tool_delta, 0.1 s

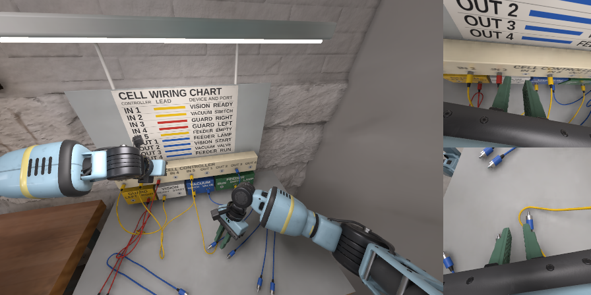R -4 588 251, -38 87 -32, -66 -1 75, 21. L -233 388 409, 0 75 67, 100 -1 1, 21. Base. Head 0 34. Camera 642, 0 56 83, 100 0 0

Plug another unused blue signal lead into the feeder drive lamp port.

R500505506499500503500 L500500500 B500500500
